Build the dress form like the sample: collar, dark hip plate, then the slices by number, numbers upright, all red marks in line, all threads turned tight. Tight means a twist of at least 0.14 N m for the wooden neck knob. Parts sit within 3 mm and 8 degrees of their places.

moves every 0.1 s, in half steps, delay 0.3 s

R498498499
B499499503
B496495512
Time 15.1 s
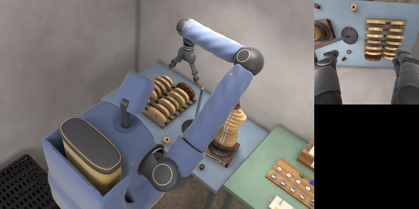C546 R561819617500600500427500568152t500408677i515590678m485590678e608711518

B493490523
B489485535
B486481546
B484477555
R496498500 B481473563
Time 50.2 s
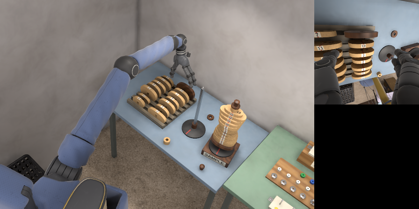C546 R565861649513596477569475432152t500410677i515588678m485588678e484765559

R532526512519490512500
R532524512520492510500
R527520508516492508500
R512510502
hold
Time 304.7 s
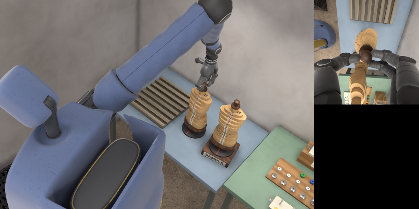C546 R587815588500600500558500582024t500473659i515521661m485518660e560648510

R496496499500388500500i500501500
R496496499500388500500t500501500
R496498499501390498500
R498496499501390498500i500499500
R496496499500388500500
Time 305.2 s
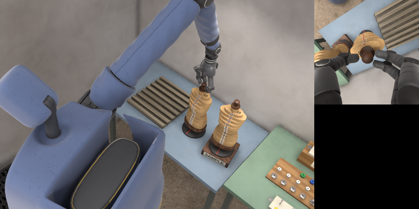C546 R586815588500600500460500592036t500470659i515529660m485528660e547641523

R497496497500388500500e453510561
R499496497500390500500
R496498499500392500500
R499498497500394500500
R499496497501394498500
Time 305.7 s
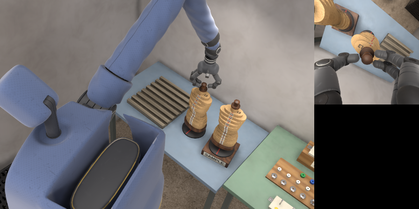C546 R586815588500600500401500513035t500470659i515528660m485528660e533639536

R499496497503394499500
R497496497500394500500
R499498497500394500500e463534556
R501498498500394500500
R499498497500394500500
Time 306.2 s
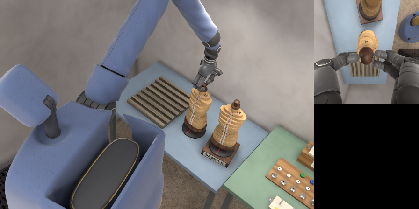C546 R586815588500600500434500424035t500470659i515528660m485528660e521641549

R499498497500396500500
R499498497500396500500
R501496498500394500500
R501496498500394500500
R499498497500394500500
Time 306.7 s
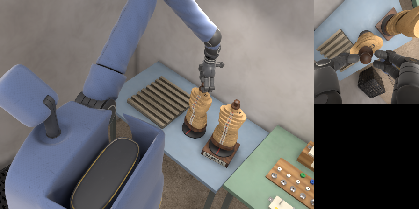C546 R587815588500600500526500403035t500470659i515528660m485528660e509648561

R500498500500394500500
R500498500500394500500
R498498499500394500500
R499498497500396500500
R498498499500398500500
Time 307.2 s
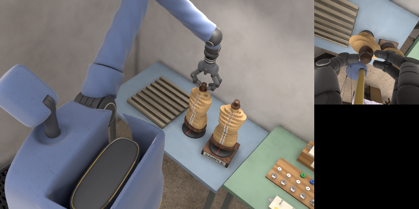C546 R587815588500600500595500468035t500470659i515528660m485528660e500656572

R498496499499402502500
R499498497499436502500
R501498498502476501500
hold
hold
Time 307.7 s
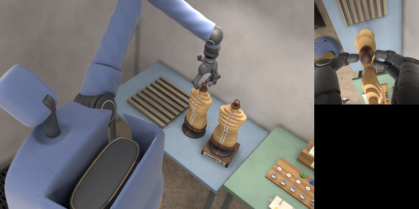C546 R587815588500600500583500556035t500470659i515528660m485528660e493666580

R500496496500504500500t500503500i500497500m500497500
R499496497500506500500t500505500i500495500m500495500
R499496497500506500500
R501496498500506500500t500503500i500496500m500495500
R501496498500506500500t500498500i500496500m500495500
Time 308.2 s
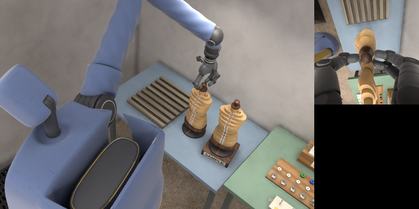C546 R587815588500600500581500558032t500472659i515527660m485526660e493666580

R501498498500506500500i500496500m500495500
R499498497500504500500i500496500m500495500
R499498497500504500500i500496500m500495500
R499498497500508500500i500496500m500495500
R499498497500512500500i500496501m500501500
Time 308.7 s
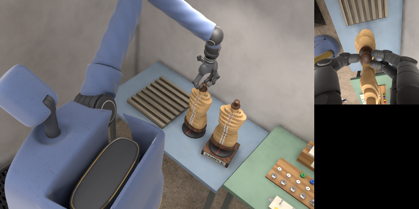C546 R587815588500600500584500554024t500473659i515520660m485519660e494666580

R499500497500520500500t500503499i500499500m500499499
R500502496500536500500t500508497i500497498m500496497
R500500496500564500500t500512495i500494496m500491496
R500498496500588500500t500512495i500492496m500490496
R501498496502600501500t500512495i500491496m500490496
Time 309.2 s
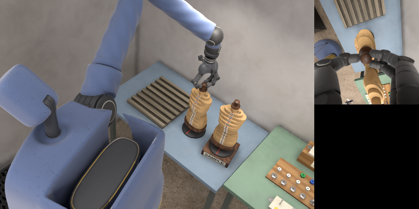C546 R587815588500600500591500542020t500474658i515517660m485517660e494665579

R501498496502602501500m500490495
R501498496500604500500
R500498496500606500500t500512494
R500496496500606500500
R500496494500606500500
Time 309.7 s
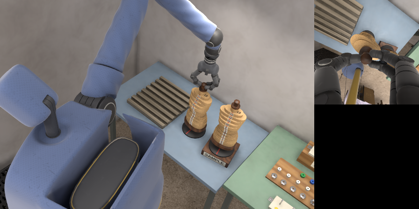C546 R587815588499600500592501461017t500476658i515516659m485515659e500657572

R500496494500608500500
R500496494500608500500e538486470
R500496494500608500500
R500496496500608500500
R500496496500608500500
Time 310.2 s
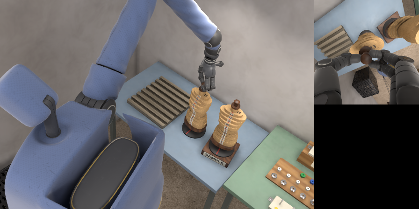C546 R586815588500600500519500402017t500476658i515516659m485515659e509649562

R500496496500606500500
R500496496500606500500
R500496496500608500500
R500496496500608500500
R500496496500608500500e550504466
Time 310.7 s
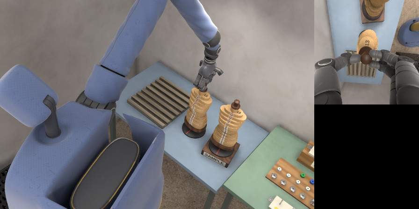C546 R586815588500600500428500430017t500476658i515516659m485516659e519642550

R499498497500606500500
R501496498500606500500
R501496498500608500500
R501496496500608500500e552516465
R501496496501608498500
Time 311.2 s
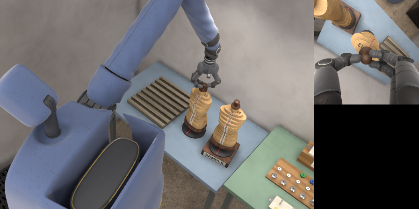C546 R586815588500600500402500522017t500476658i515516659m485516659e532640538

R501496496501608498500
R501496498500608500500
R501496496500608500500e552528466
R501498496500606500500
R501498498500606500500
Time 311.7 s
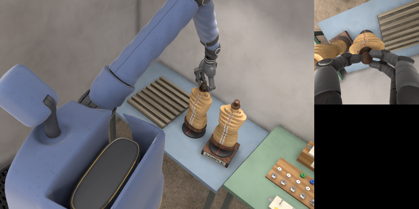C546 R586815588500600500465500594017t500477658i515516659m485516659e545641525

R501498496500608500500e548534471
R501498496500604500500
R501498496500572500500
R501498496500530500500
hold
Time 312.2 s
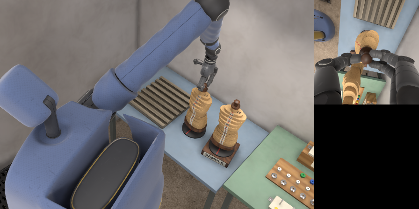C546 R586815588500600500559500580017t500477658i515516659m485516659e558647513

hold
R499498497501502498500t500507497i500495498m500493497
Rt500501500i500499500m500499500
R501496496500498500500t500499500i500501500m500501500
R501496496500484500500t500498500i500502500m500502500
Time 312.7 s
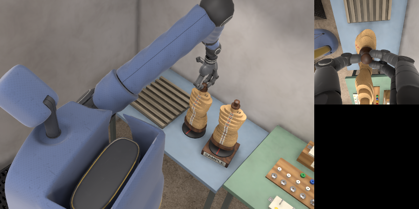C546 R586815588500600500576500565017t500477658i515516659m485516659e562649509

R499498497500448500500t500497500i500503500m500504500
R496498499500412500500t500494501i500507500m500509500
R496496500501394498500t500494500i500510499m500509500
R494496500501392498500t500498500i500509499m500507500
R494496500500392500500i500504500
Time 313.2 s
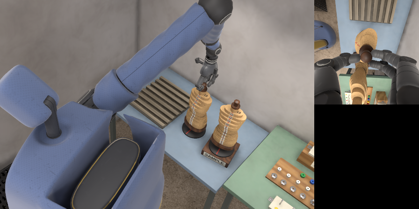C546 R587815588500600500559500581025t500473658i515521660m485519660e560648510

R496496499500394500500t500502500i500500501
R498496499500392500500e452494558
R496496499500390500500
R496496499501392498500i500499500
R496496499501394498500
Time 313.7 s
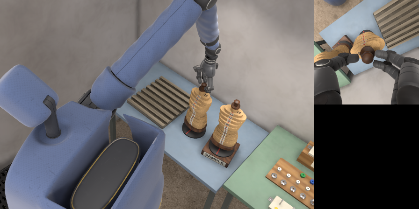C546 R586815588500600500465500594036t500470658i515529660m485528660e549642521

R497498497500394500500
R499498497500394500500e456512558
R499496497500394500500
R497496497500394500500
R499496497500394500500
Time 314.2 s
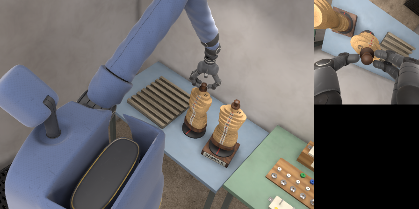C546 R586815588500600500402500521035t500471659i515528660m485528660e535639534

R499498497500394500500
R499498497500394500500
R499498497502394501500
R499498497502394501500
R501496498501394498500e462534554
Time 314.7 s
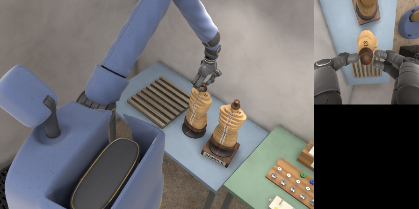C546 R586815588500600500429500430035t500471659i515528660m485528660e522641547

R500496500501394498500
R498496499500394500500
R499498497500394500500
R501498498500394500500
R501498498500394500500
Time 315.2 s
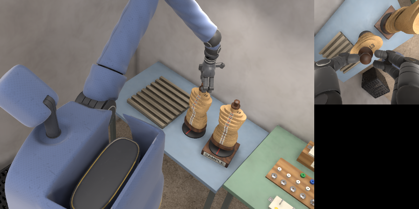C546 R587815588500600500519500402035t500471659i515528660m485528660e511647560

R498498499500394500500
R498498499500394500500
R498498499500396500500
R498496499500396500500
R499498497500396500500
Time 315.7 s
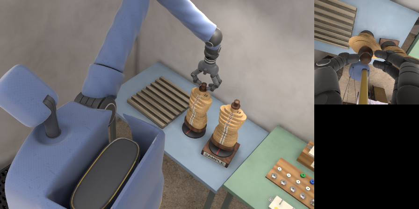C546 R587815588500600500592500461035t500471659i515528660m485528660e502655570

R501498498500396500500
R501498498500420500500
R499498497500462500500
hold
hold
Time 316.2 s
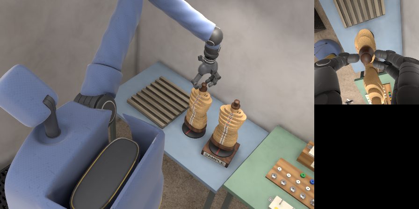C546 R587815588501600500585500552035t500471659i515528660m485528660e494664579

hold
R500496500t500505500i500495500m500495500
R500494500500504500500
R500494500500506500500i500495500m500495500
R501496498500506500500t500498500i500495500m500495500
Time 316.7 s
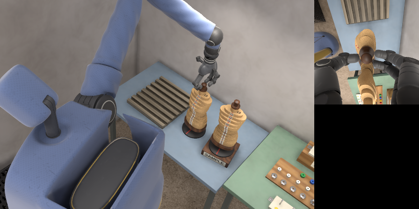C546 R587815588500600500580500559034t500471659i515528660m485528660e493666580

R501498498500506500500i500495500m500495500
R501498498500506500500i500495500m500495500
R499498497500506500500i500495500m500495500
R499496497500506500500i500495500m500495500
R499498497502506501500i500495500m500499500
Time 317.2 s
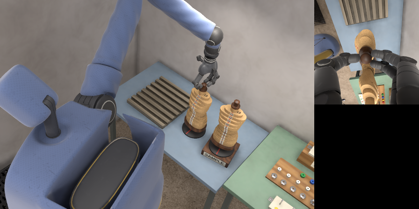C546 R587815589500600500583500556025t500472659i515520660m485520660e494665580

R499500497502510501500i500495500m500501500
R500500496500522500500t500505499i500498499m500498499
R500500496500536500500t500510497i500495497m500493497
R500500496500564500500t500514494i500492495m500489495
R500500496500588500500
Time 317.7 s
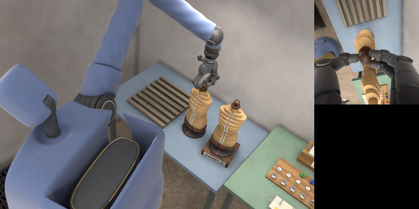C546 R587815589500600500587500549021t500472659i515514661m485517660e495665579

R500498496500600500500t500513494i500491495m500489495
R500498496500602500500
R500498496502604501500
R500498496502606501500
R500498496500606500500
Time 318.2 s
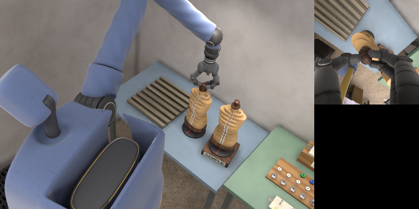C546 R587815588500600500598500480016t500476658i515514659m485516660e499659574

R498498495500608500500
R497498497500608500500e538484470
R497498497500608500500
R497498497500608500500
R497498497500606500500
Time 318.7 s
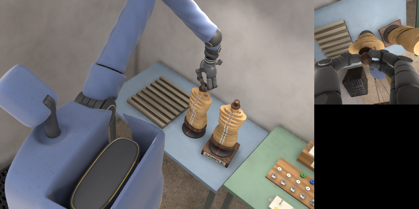C546 R587815588500600500538500407016t500476658i515513659m485516660e508650564

R499498497500606500500
R498498499500608500500
R498498499500608500500e545496466
R498498499500608500500
R500498500500606500500
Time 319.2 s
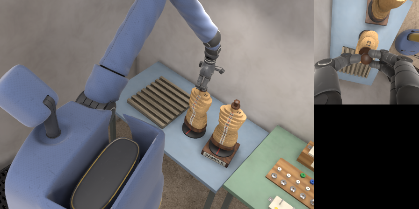C546 R586815588499600500443500418016t500476658i515513659m485516660e518643552

R500496500500606500500
R500496500501608498500
R500498500500608500500
R502498501500608500500e550514466
R503498499500608500500
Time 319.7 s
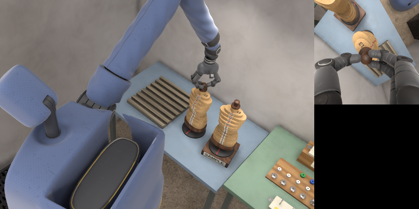C546 R586815588499600500400499502016t500476658i515514659m485516660e530640539

R503498499500608500500i500491496m500488494
R503498499500606500500
R503498499500606500500e550526470
R505498498500608500500
R503498497500608500500
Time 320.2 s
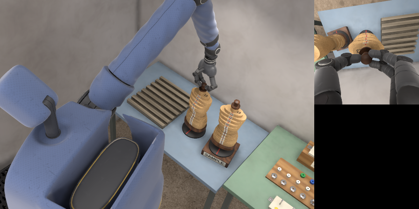C546 R586815589500600500448500585016t500476658i515514659m485516660e543641526

R503498497500608500500e550534470
R503498497500608500500
R501498496500604500500
R501498496500572500500
R501498496500530500500
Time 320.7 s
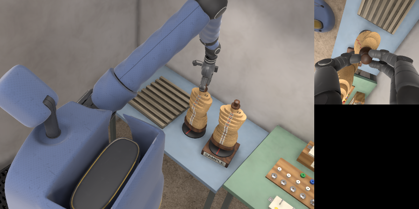C546 R586815589500600500543500590016t500476658i515514660m485516660e556646514

hold
hold
R499498497500502500500t500507497i500495498m500493497
Rt500501500i500499500m500498500
R501496496500496500500t500499500i500501500m500501500
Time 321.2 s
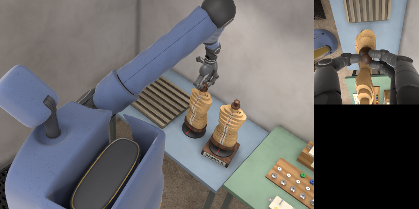C546 R587815589500600500576500565016t500476658i515514659m485516660e563650508

R501496496500484500500t500498500i500503500m500503500
R500498496500448500500t500497499i500504499m500504499e476492534
R499498497500414500500t500495501i500508500m500508500
R496496499501396498500t500493500i500512500m500509500
R494496500501394498500t500498500i500512500
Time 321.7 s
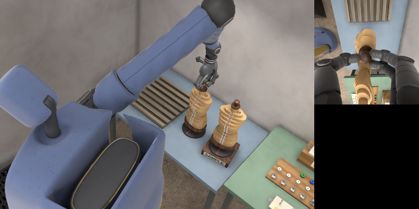C546 R587815589500600500571500570022t500473659i515517660m485518660e563650508

R494496500500394500500t500501500i500505500m500504500e454488557
R496498499500396500500t500503500
R499496497500396500500i500498500
R496496499500396500500
R496496499500396500500e454500557
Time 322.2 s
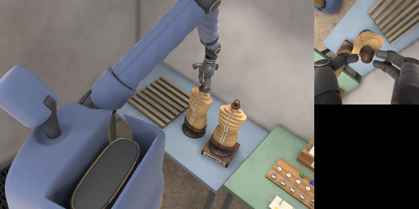C546 R587815589500600500485500599037t500469659i515530660m485527660e551643519

R496496499500396500500
R496498499500396500500
R497498497501404498500
R499496497503440499500
R498496499502478501500
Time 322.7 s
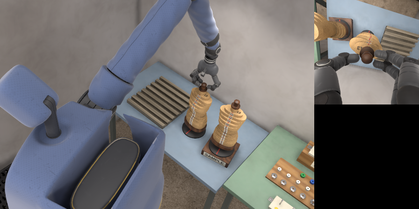C546 R586815588500600500410500544035t500470659i515528660m485528660e538640531

hold
hold
hold
hold
R496496500
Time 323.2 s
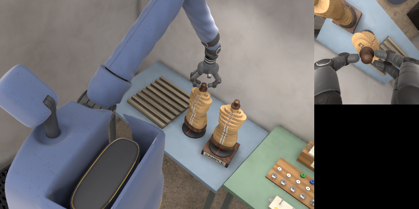C546 R586815588500600500400500509035t500470659i515528660m485528660e533639537

hold
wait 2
R496498499500502500500t500504500i500495500m500495500
R494498500500504500500
R494498500500506500500t500504500i500495500m500495500
R496498499500506500500t500499500i500495500m500495500
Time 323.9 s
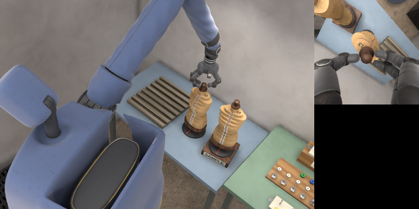C546 R586815589500600500400500509035t500470659i515528660m485528660e533639537

R498498499500506500500t500498500i500495500m500495500
Ri500495500m500495500
R496498499500504500500i500495500m500495500
R497496497500506500500i500495500m500495500
R499498497500508500500i500495500m500495500
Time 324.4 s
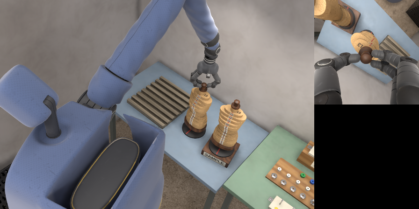C546 R586815589500600500401500514025t500473659i515521660m485520660e533640536

R498500499501512498500t500503500i500499500m500499500
R500502500501522498500t500508498i500497498m500497498e509514510
R500502500500534500500t500513495i500494496m500493496
R498502499499548502500t500515493i500490495m500490494
R498500499500562500500i500490495
